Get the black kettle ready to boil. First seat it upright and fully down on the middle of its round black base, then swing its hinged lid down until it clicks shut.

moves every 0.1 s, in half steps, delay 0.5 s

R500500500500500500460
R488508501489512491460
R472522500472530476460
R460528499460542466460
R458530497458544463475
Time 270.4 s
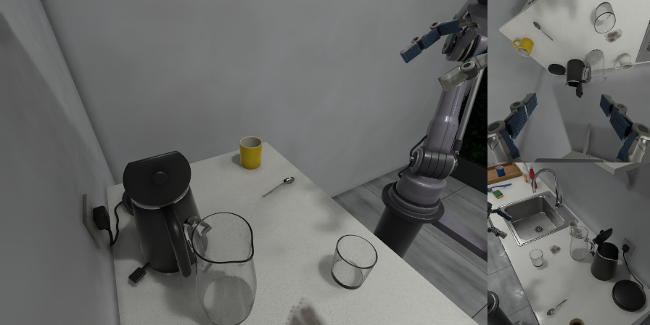C536 R571530360429570506502509400106

R458530497458544465500
R456530497458546467500
R456530497458548467500
R456528497458548467500
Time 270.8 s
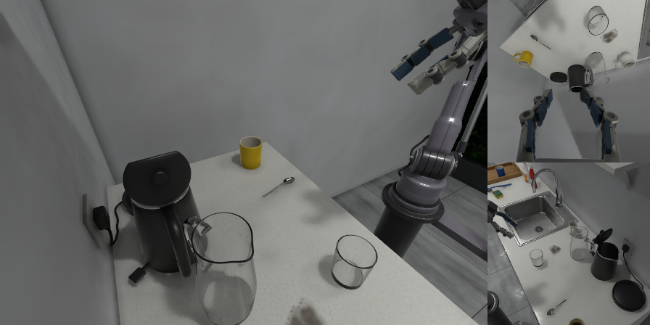C536 R568532361436577506492500400063

R456528497458548469500
R456528495458548469500
R456528495460548468500
R454528495460548468500
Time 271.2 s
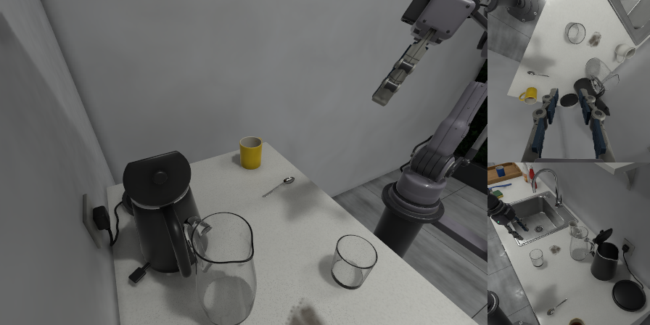C536 R557540360462592494452475416039

R454530495460548468500
R454528495458548469500
R452528495458548469500
R452528495458548467500
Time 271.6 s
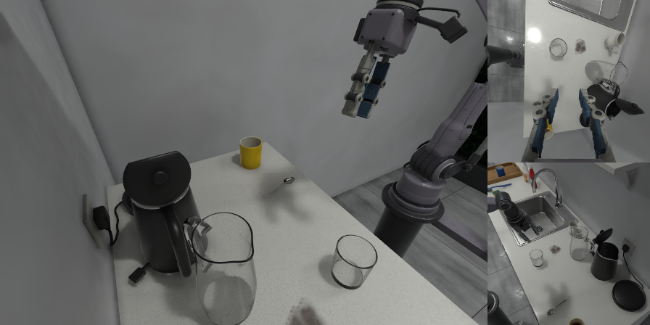C536 R548546360479594475420469449039

R450528495458548467500
R447528493458548469500
R449528493458546469500
R447530493458546469500
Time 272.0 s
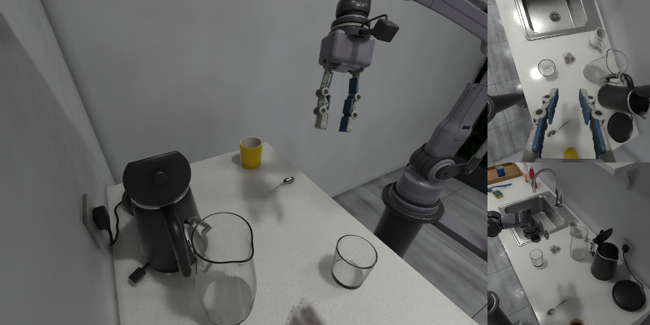C536 R537552359488587452402481490039

R448530495456546469500
R446530495456546469500
R443530494454544469500
R441530494454544469500
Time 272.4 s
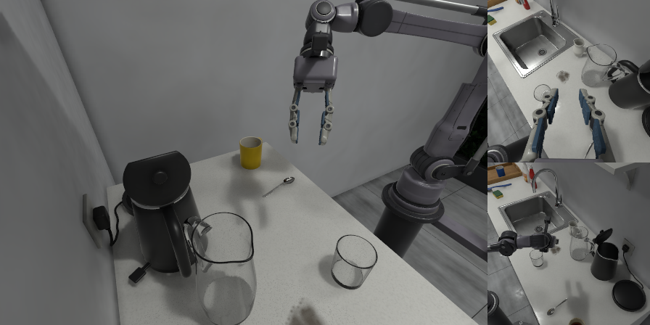C536 R526559357486571431404508528039

R441530492452544471500
R441532492452544471500
R439534490450542471500
R435534488450542473500
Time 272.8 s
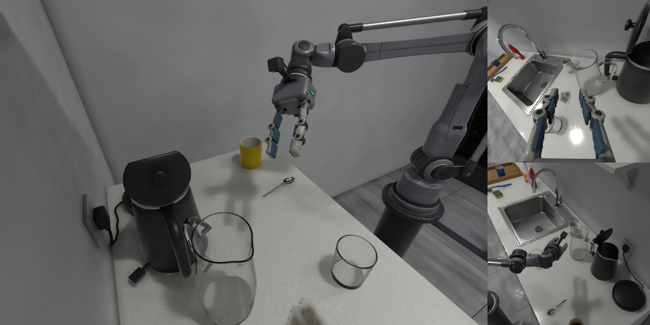C536 R515565356474550417424542549039

R433534486450542475500
R433536482450542475500
R434536478455538479500
R438532474463534484500
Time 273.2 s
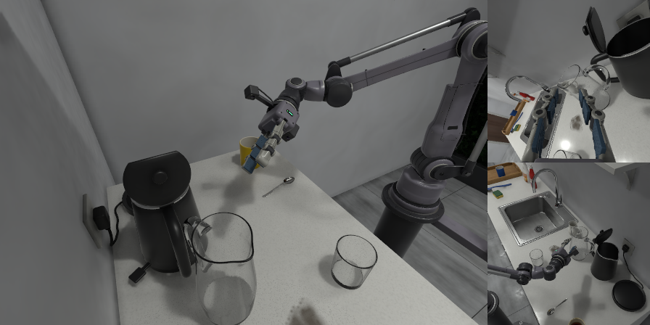C536 R502572354455526415453574548039

R455522479477524489500
R479510489492512495500
R496502498
hold
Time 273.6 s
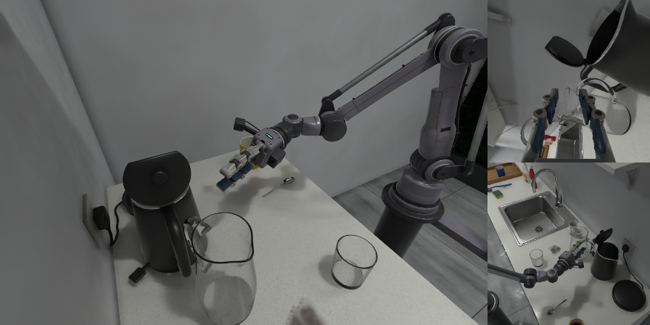C536 R489579351435508424478593529039

hold
R483502491
R457504479
R448506475498500500500
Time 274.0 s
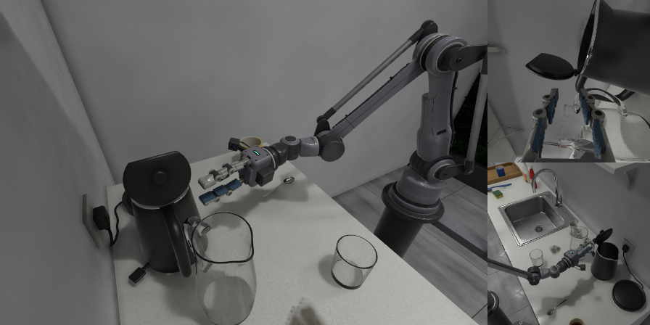C536 R480584347423500436489599513039

R461512480498502498500
R477524485496500496500
R485538491492500493500
R483534491492500495500
R479520485
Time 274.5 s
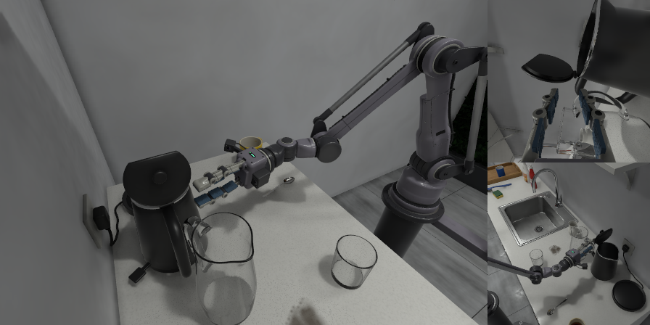C536 R476584345423500436489599513038

R473506478500500498500
R468500472498500496462
R474498476496500496500
R485498487494500494500
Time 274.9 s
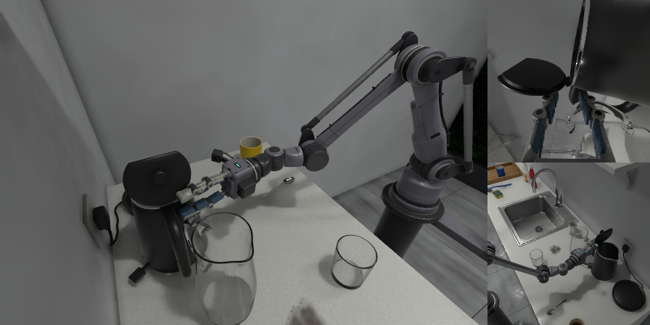C536 R470588342423500436491599511039

hold
hold
hold
R500496498502500502500
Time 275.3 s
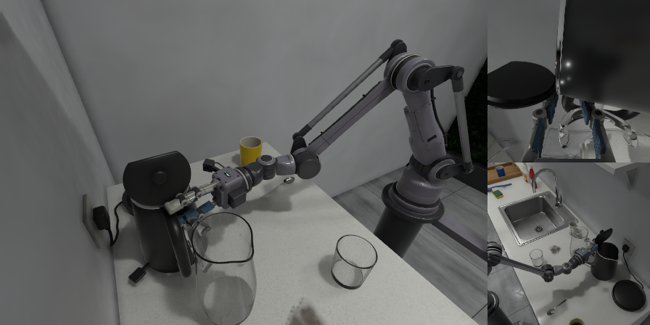C536 R464592338423500436494600507039

hold
hold
R500494500
R498482502
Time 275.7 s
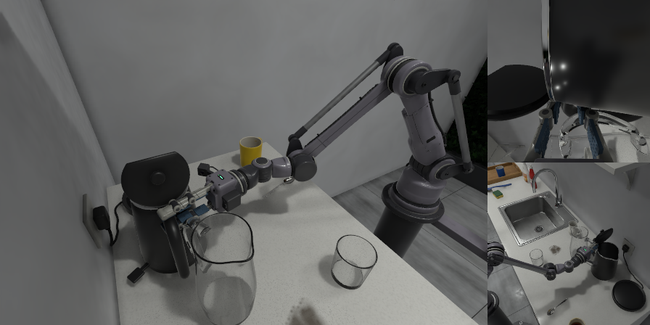C536 R462592336423500437498600503025

R497468508
R493458518
R488452529
R479458541
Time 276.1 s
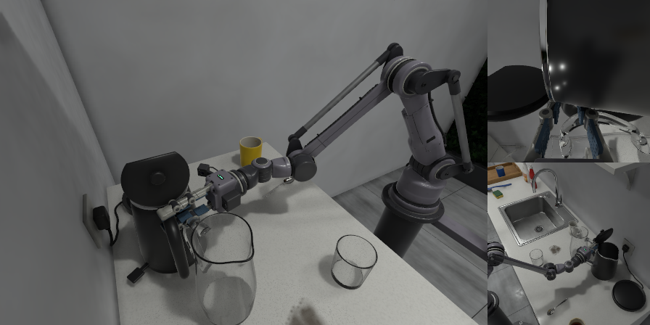C536 R462592336423500437498600502025

R473468554
R466480566
R462488571
R459492573
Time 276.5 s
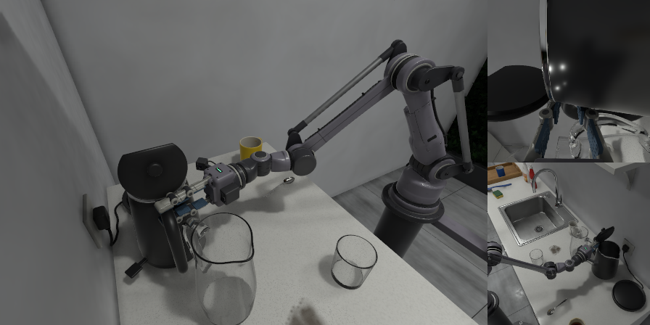C536 R461587338423500436499600502025

R457496575
R455498575504502506500
R454500571506502506500
R458500565
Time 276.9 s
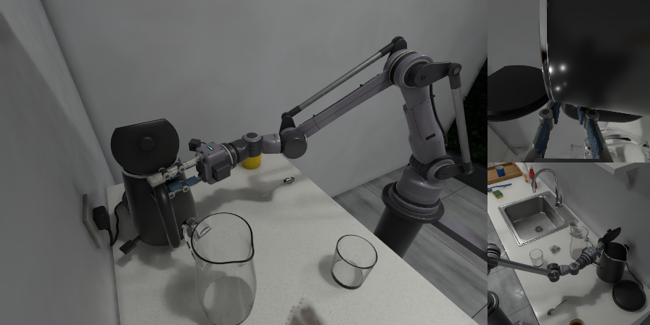C536 R456581349423500436499600502025

R462502561
R467500552
R473500542
R483498523
